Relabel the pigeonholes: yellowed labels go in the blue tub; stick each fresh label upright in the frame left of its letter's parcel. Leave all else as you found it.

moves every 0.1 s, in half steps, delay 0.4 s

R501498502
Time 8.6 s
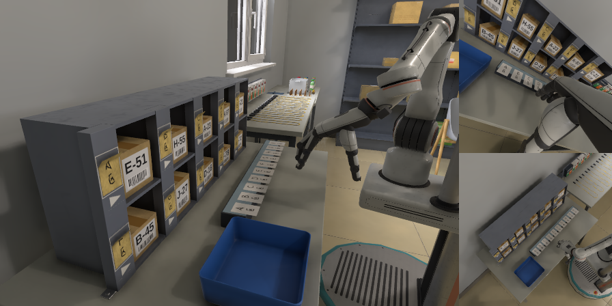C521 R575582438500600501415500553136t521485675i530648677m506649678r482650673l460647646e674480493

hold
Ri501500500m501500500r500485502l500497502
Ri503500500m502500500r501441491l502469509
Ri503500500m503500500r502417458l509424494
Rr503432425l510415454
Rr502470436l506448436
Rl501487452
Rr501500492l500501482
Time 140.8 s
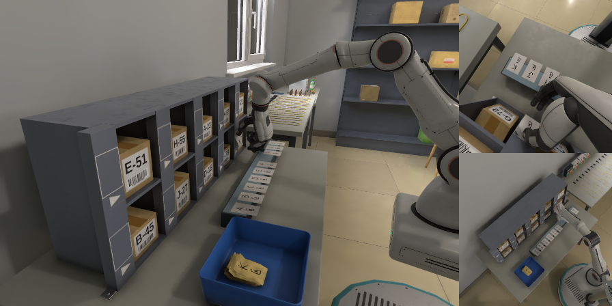C521 R522595541443566550570570486057t522526676i534605678m509605678r486557593l469556584e614500454

R500502500t496493501
Rt496494501
Rt497496501
R497500499t497497501
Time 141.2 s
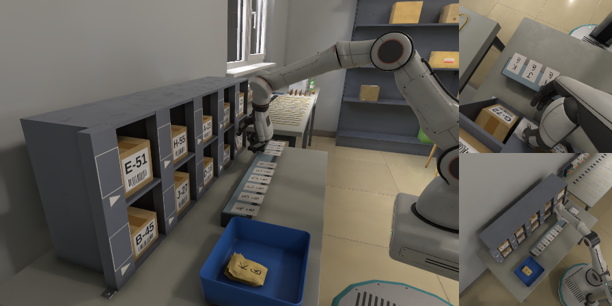C521 R522595541443566550570570487059t522525676i534605678m509605678r486557593l469556584e615499454

hold
Rt497497500
Rt497498500
hold
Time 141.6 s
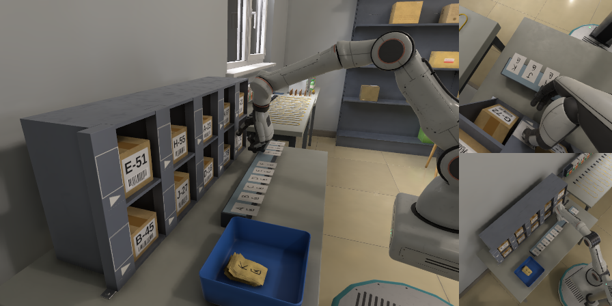C521 R522595541443565550570571487058t521525677i534605678m509605678r486557593l469556584e615499454

Rt497498500
R496500500
R494498501t498499499
hold
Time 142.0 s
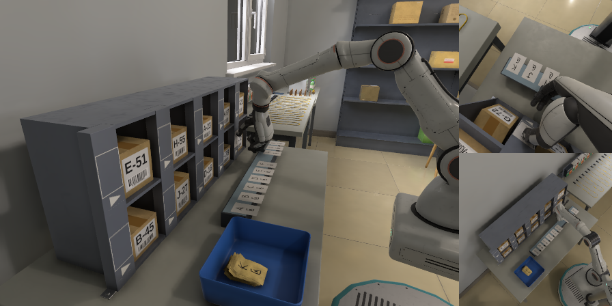C521 R522595541443566550570570487057t521526677i534605678m509605678r486557593l469556584e615499454

R496498502t498497500
R496500502
R500498500
R507498497t499495501
R513496496t499495501
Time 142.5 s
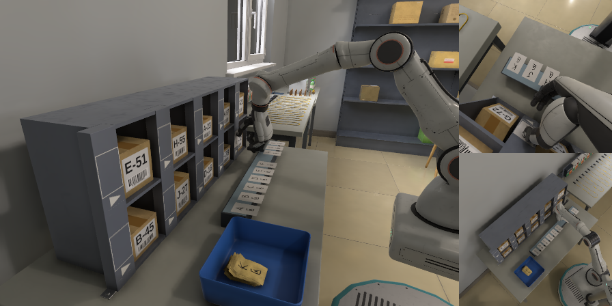C521 R521595541443566550570570487054t521529676i534605678m509605678r486557593l469556584e614500454

R513494496
R510494497496500502500t501506500i500496500m500495500
R504496498493500503500t502513499i500490500m500490500
R502498499491498504500t502514499i500489500m500488500
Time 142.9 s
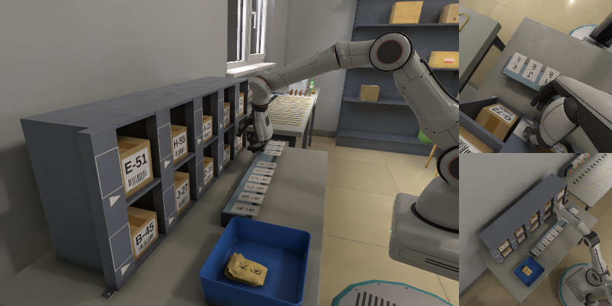C521 R522595541443566549570570487056t520527677i534605678m509605678r486557593l469556584e615499454

R500498500489496505500t501512500i500488500m500488500
R498496501487496506500t500510500i500489500m500490500
R498496501487496506500t500508500i500495500m500495500
R498498501487496506500t500503500i500497500m500497500
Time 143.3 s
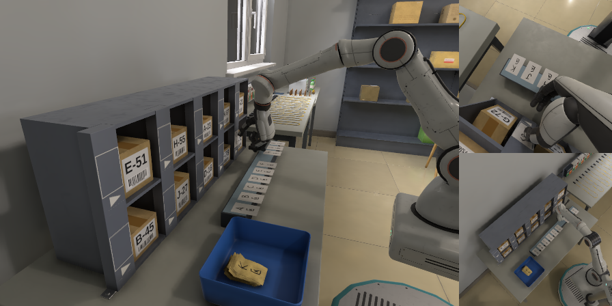C521 R523594540442567547569571485042t521534677i534598678m509597678r486557593l469556584e616498455

R498496501486496509500t500499500l501500500
R498496501488496508500t500499500i500498500r500500499l501500499
R499494503490496507500t500501500i500499500r500500501l501500500
R496494502491496504500r500500499l500500499
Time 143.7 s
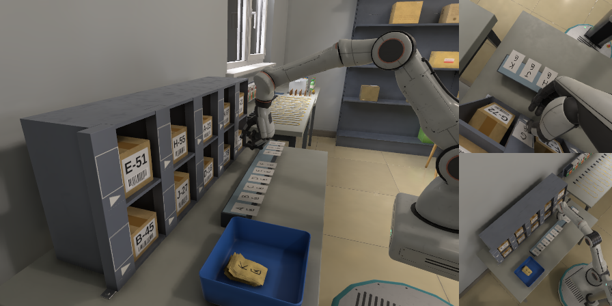C521 R522594540438568539567572480019t521546677i534586678m509586678r486557593l469556584e617499457

R497496504493498503500t500502500r500500501l500500501
R495502503495498504500
R495514503498500505500
R487520504
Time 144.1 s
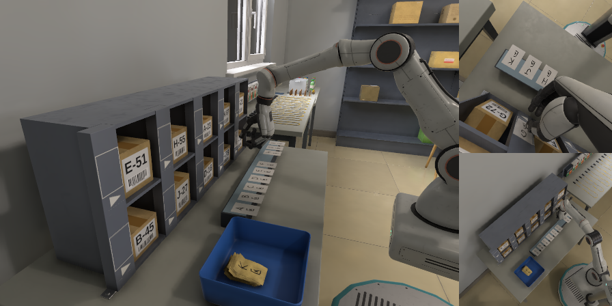C521 R521594540434568531564573475018t521546677i534585678m509585678r486557593l470556584e617500460

R476510509
R485496514
R515492522498498496500
R522494527498498492500t500493502
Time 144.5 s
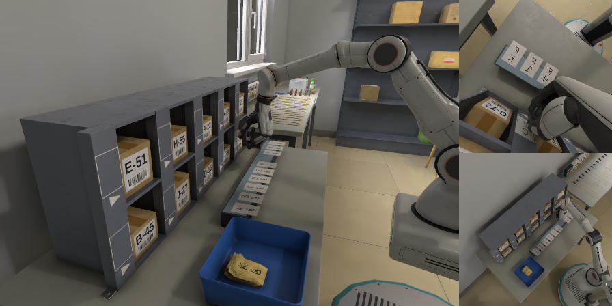C521 R519596541432567529562574473016t522548677i534585678m509585678r486557594l470556585e616502462

R496494520497500488500
R486504507496500487500t500499500
R503528496496500487500t500496501
R509536496496500491500t499493502
